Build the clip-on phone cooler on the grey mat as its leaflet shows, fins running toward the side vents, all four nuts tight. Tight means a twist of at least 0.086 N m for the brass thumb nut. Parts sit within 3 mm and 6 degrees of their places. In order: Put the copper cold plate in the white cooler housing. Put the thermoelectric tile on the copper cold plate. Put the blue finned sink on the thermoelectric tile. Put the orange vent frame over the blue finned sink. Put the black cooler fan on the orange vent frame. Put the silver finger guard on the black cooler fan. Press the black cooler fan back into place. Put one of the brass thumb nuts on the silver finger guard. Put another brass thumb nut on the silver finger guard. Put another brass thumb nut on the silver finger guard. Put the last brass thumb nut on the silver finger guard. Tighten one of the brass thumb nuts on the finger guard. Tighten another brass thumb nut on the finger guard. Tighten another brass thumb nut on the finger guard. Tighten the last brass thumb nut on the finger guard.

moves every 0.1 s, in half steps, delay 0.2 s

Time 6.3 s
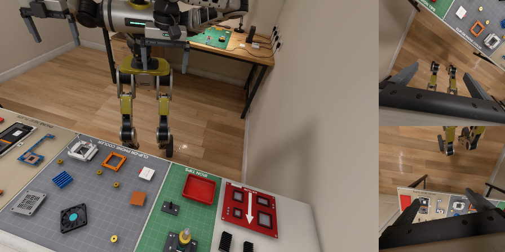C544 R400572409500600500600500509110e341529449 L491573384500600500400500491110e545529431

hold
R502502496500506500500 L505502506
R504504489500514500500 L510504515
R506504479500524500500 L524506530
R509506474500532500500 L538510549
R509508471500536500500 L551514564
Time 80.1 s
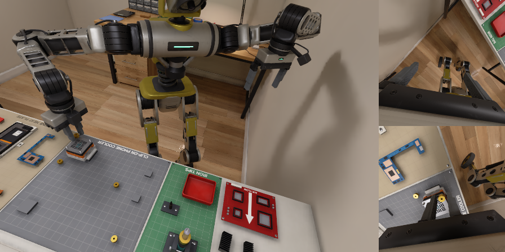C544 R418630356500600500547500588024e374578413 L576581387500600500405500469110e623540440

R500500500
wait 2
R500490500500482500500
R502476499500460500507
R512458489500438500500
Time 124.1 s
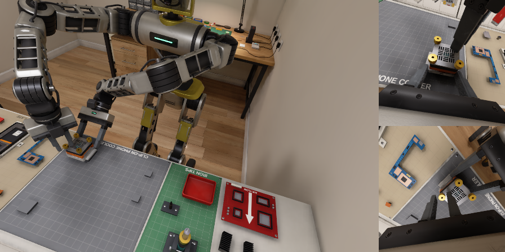C544 R415629344500600499571501570024e391553410 L424639355478561424404500528066e492569368

R498502501502386499500
R500502500500386500500
R500500500500386500500
R500500500500386500500
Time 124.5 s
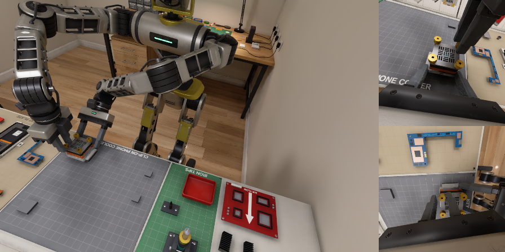C544 R415629344500600500510500599024e390555410 L424639355478561424404500528066e492569368

R500500500500386500500
R500500500500386500500e498504501
R500500500498386501500
R500500500498386501500
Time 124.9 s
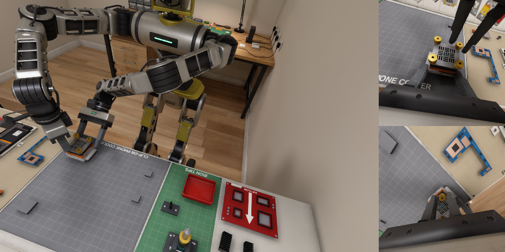C544 R415629344501600500425500566024e390557410 L424639355478562424404500528066e492569368

R500500500500388500500
R500500500500388500500
R500500500500386500500
R500500500500386500500
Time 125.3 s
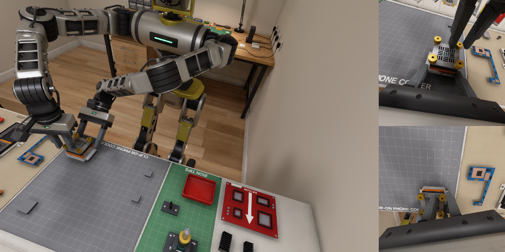C544 R415629344500600500400500500024e389559410 L424639355478561424404500528066e492569368

R500502500500386500500e500500500
R500500500500386500500
R502498499500386500500
R500500500500386500500
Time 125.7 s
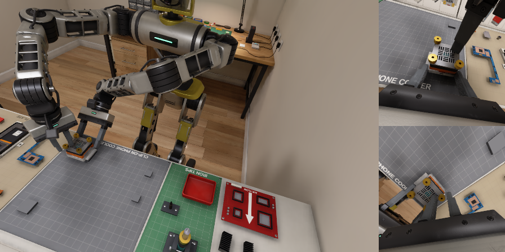C544 R415629344500600500441500419024e389560410 L424639355478562424404500528066e492568368

R500500500500386500500
R500500500500386500500
R500500500500386500500
R500502500500388500500
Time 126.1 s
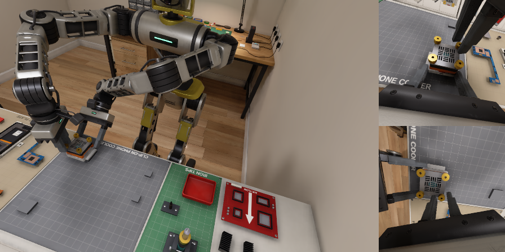C544 R415629344500600500521500402024e389561410 L424639355478562424404500528066e492568368

R500502500500386500500
R500500500500386500500e502496499
R500498500500396500483
R500498500500438500500
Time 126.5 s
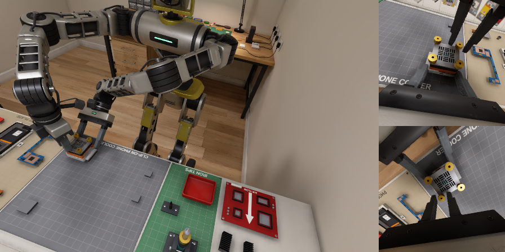C544 R415629344500600500587500450024e389563411 L424639355478562424404500528066e492568368

R500502500500492500500
R500502500500550500500
R500502500500592500500
R500502500500610500500
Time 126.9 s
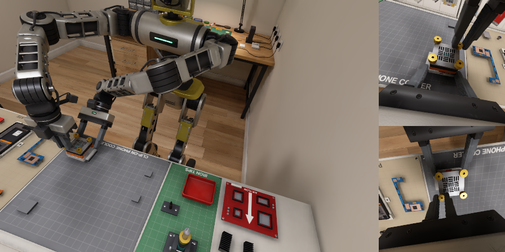C544 R415629344500600500598500478013e389562411 L424639355478562424404500528066e492569368

R500502500500614500504
R500502500500614500500
R500502500500614500500
R502502499500614500500e505490496
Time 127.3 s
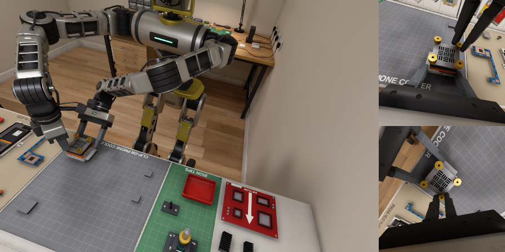C544 R415629344500600500552500415013e389562411 L424639355478562424404500528066e492569368

R502502499500614500500
R502502499500614500500
R502502499500612500500
R502502499500612500500
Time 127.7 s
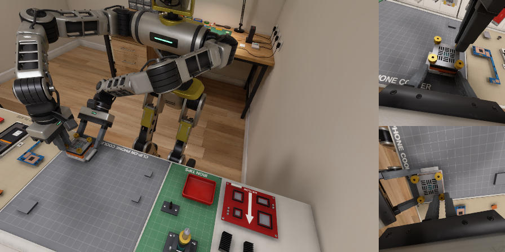C544 R415629344500600500472500404014e389560410 L424639355478562424404500528066e492569368

R502502499499614498500
R502502499499614498500
R502502499500614500500
R502502499500614500500e505490496
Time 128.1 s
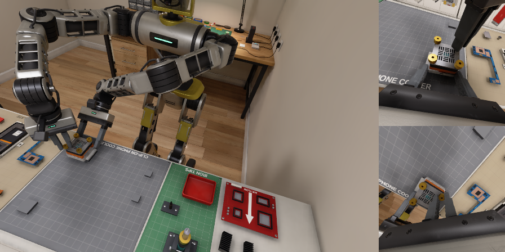C544 R415629344500600500410500456014e389560410 L424639355478562424404500527066e492569368

R500502497500614500500
R500502497500614500500
R499502498500614500500
R499502498500614500500
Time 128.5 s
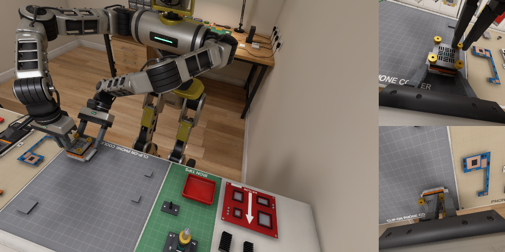C544 R415629344500600500404500528014e390558410 L424639355478562424404500527066e492569368

R499502498500614500500
R499502498500614500500e504486499
R499502498500614500500
R499502498500614500500
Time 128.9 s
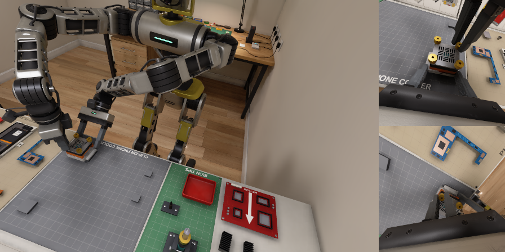C544 R415629344500600500466500594014e390557410 L424639355478562424404500527066e492569368

R499502498500614500500
R500502500500614500500
R500502500500606500500
R500502500500568500500
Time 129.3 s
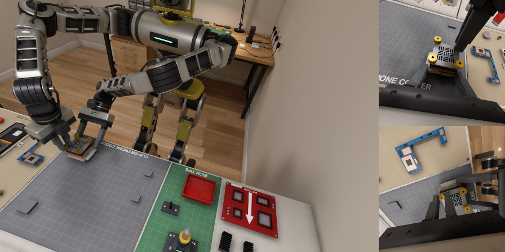C544 R415629344500600500547500588014e391554409 L424639355478562424404500528066e492569368

hold
hold
hold
R500502500500494500511
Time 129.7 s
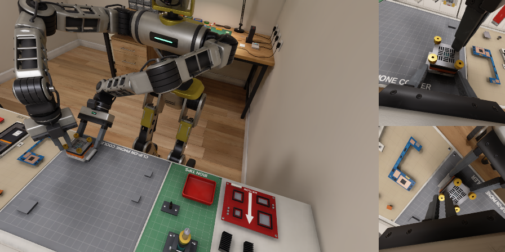C544 R415629344500600500578500562014e391553409 L424639355478561424404500528066e492569368

R500502500500482500500
R500502500500444500500
R498498501500408500500
R498500501500390500500
R500500500500386500500
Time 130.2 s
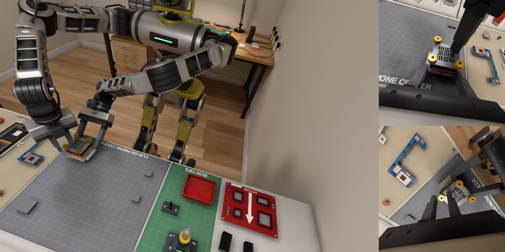C544 R415629344500600500571500570025e391554409 L424639355478561424404500528066e492569368

R499500498498386501500
R500500500498386501500e498502501
R500500500500386500500
R502498499500386500500
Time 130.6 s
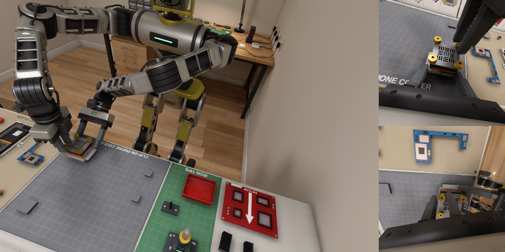C544 R415629344500600500489500599025e390556410 L424639355478561424404500528066e492569368

R500500500500386500500
R500500500500386500500
R500502500500388500500
R500500500500388500500
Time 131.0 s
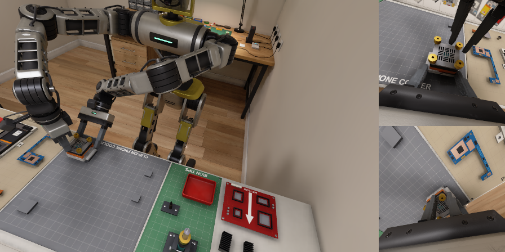C544 R415629344500600500419500558025e390558410 L424639355478561424404500528066e492569368

R498500501500386500500
R500500500500386500500e500500500
R500500500500386500500
R500500500500386500500
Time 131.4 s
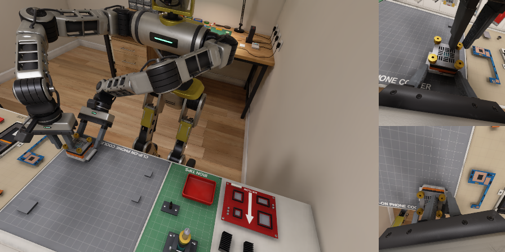C544 R415629344500600500401500489025e389560410 L424639355478561424404500528066e492569368

R500502500500386500500
R500502500500386500500
R500500500500386500500
R500498500500386500500
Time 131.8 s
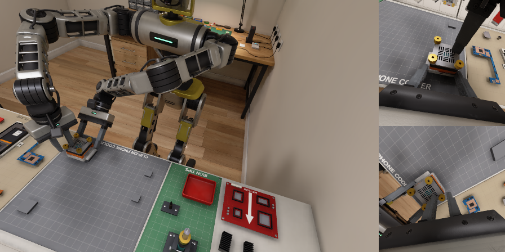C544 R415629344500600500450500413025e389560410 L424639355478561424404500528066e492569368

R500500500500386500500
R500500500500388500500e500498500
R500500500500388500500
R502500499500386500500
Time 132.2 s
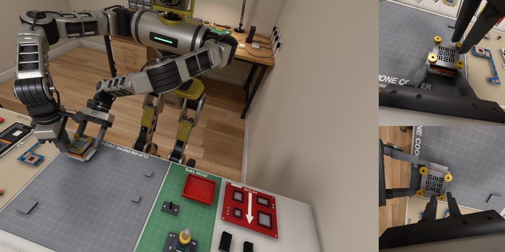C544 R415629344500600500521500402025e389562410 L424639355478561424404500528066e492569368

R500502500500386500500
R499500498500394500483
R500500500500438500500
R500500500500492500500
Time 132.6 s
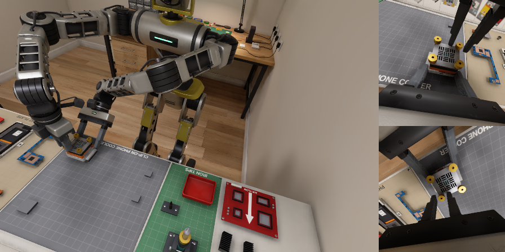C544 R415629344500600500591500459025e389562411 L424639355478561424404500528066e492568368

R500500500500550500500
R500500500500592500500
R500500500500610500500
R500500500500614500500e503490497
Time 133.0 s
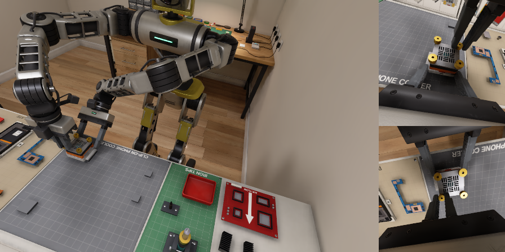C544 R415629344500600500596500470014e389563411 L424639355478561424404500528066e492568368

R500500500500614500500
R502500499500614500500
R502500499500614500500
R502500499500614500500
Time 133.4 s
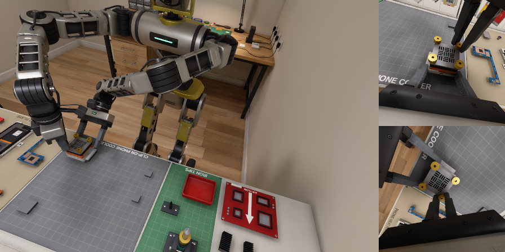C544 R415629344500600500543500410014e389561410 L424639355478561424404500528066e492569368

R500500500500614500500
R500500500499612498500
R500500500499612498500e502486499
R500500500500614500500
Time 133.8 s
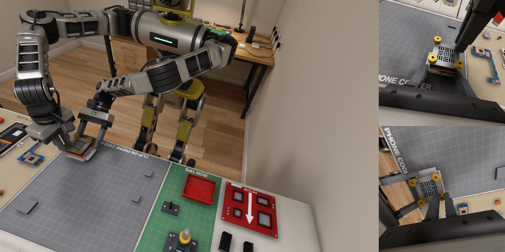C544 R415629344500600500462500408014e389561410 L424639355478562424404500527066e492569368

R502500499500614500500
R502500499500614500500
R502500499500614500500
R500500500500614500500
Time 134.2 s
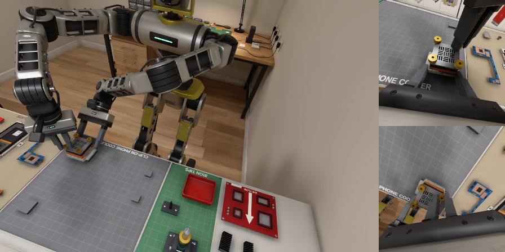C544 R415629344500600500406500466014e389559410 L424639355478561424404500527066e492569368

R500500500500614500500
R500500500500614500500
R500500500500614500500
R500500500500614500500
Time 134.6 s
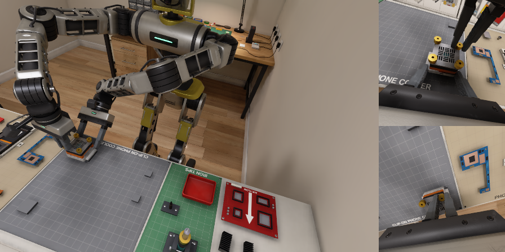C544 R415629344500600500412500547014e390558410 L424639355478561424404500527066e492569368

R500500500500614500500e504486499
R500500500500614500500
R500500500500614500500
R500500500500614500500
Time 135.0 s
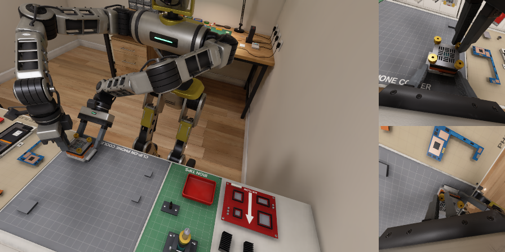C544 R415629344500600500466500594014e390556410 L424639355478561424404500528066e492569368

R500500500500614500500
R500500500500606500500
R500500500500566500500
R500500500500524500500
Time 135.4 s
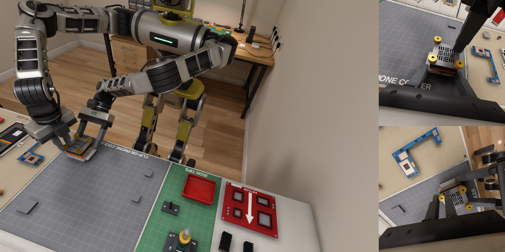C544 R415629344500600500556500583014e391554409 L424639355478561424404500528066e492569368

R500500500500504500500
hold
R500500500500500500511
R500500500500494500500
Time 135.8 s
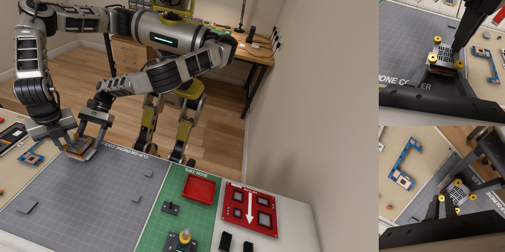C544 R415629344500600500578500563014e391554409 L424639355478561424404500528066e492569368

R500500500500482500500
R500500500500446500500
R500500500500408500500
R500500500500390500500
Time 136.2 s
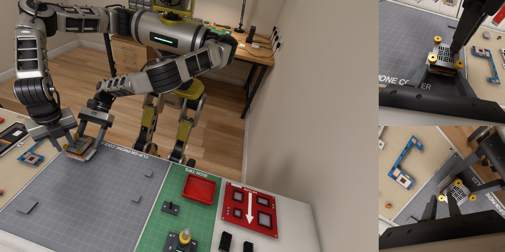C544 R415629344500600500574500567025e391554409 L424639355478561424404500528066e492569368

R499500498500388500500
R500500500500386500500e500502500
R500500500500386500500
R500500500498386501500
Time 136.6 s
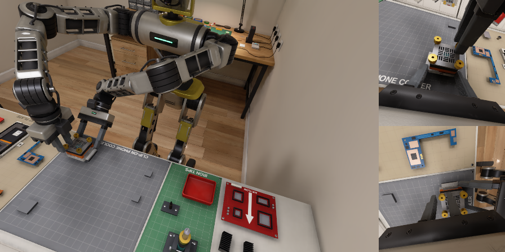C544 R415629344500600500510500599025e390556410 L424639355478561424404500528066e492569368

R500500500500386500500
R500500500500386500500
R500500500500386500500
R498500501500386500500
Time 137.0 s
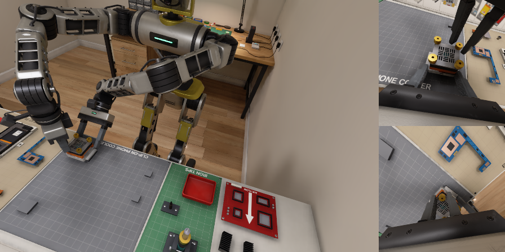C544 R415629344500600500441500581025e390557410 L424639355478561424404500528066e492569368

R500500500500388500500
R500500500500388500500
R500500500500386500500e500500500
R500500500500386500500
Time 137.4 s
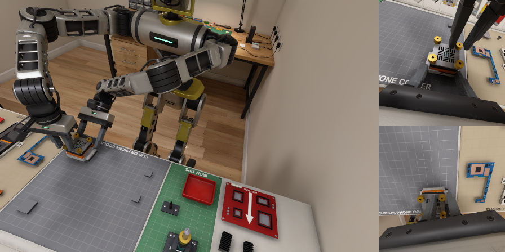C544 R415629344500600500400500500025e389559410 L424639355478561424404500528066e492569368

R500500500500386500500
R500500500500386500500
R500502500500386500500
R500500500500386500500
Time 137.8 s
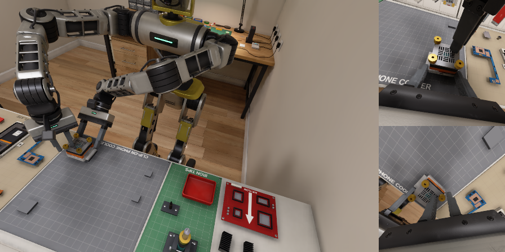C544 R415629344500600500433500426025e389560410 L424639355478561424404500528066e492569368

R500500500500386500500
R500500500500386500500
R500500500500386500500
R500500500500388500500e500500500
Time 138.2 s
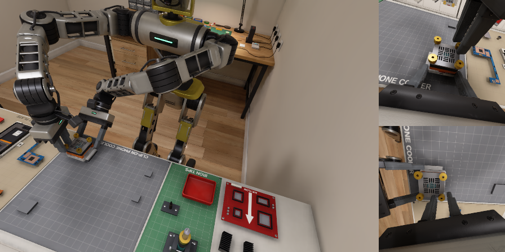C544 R415629344500600500511500401025e389562410 L424639355478561424404500528066e492569368

R500500500500388500500
R500500500500386500500
R500502500500394500483
R500500500500438500500
